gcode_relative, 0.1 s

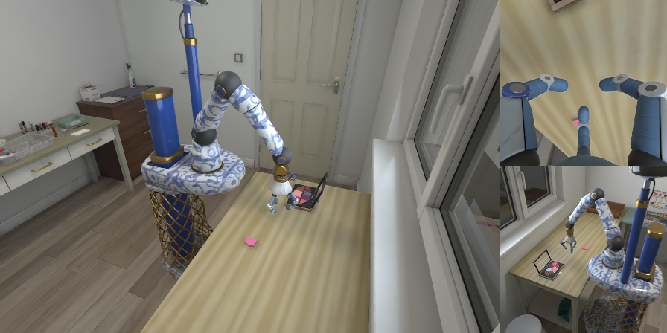R 453 -93 79, 0 1 -100, 63 -78 0, 51, tips 0 -33 134, 30 17 134, -29 17 134. Base. Camera 670 -980 809, -32 80 -50, 93 36 0

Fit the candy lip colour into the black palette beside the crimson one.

G91 G1 X-10.1 Y-24.4 Z0.0 A0.1 B-0.1 C-4.4 S51.7
